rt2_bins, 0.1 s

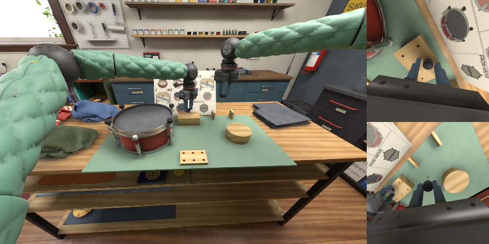R 789 -201 191, -1 0 -100, -43 -90 0, 24. L 827 -19 87, 0 0 -100, 74 -67 0, 35. Base. Head 1 32. Camera 153 0 422, 84 2 -54, 2 -100 0

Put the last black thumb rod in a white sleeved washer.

0 128 128 128 128 128 128 254 128 128 128 127 128 128 255 128 128 128 128 128
